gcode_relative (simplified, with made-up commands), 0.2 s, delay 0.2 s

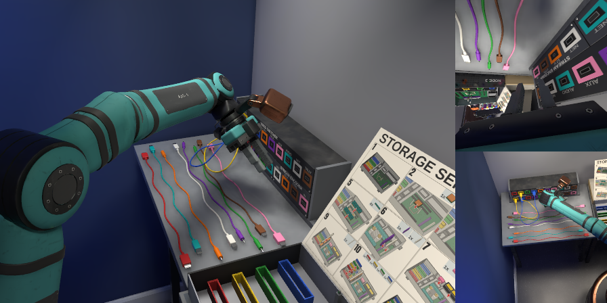R 753 -269 136, -20 -67 -71, 96 -29 1, 29. Camera -97 -401 641, 85 23 -48, 27 -96 2

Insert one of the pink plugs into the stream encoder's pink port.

G91 G1 X-26.5 Y-16.0 Z-8.4 A0.0 B0.2 C-8.1 S28.7
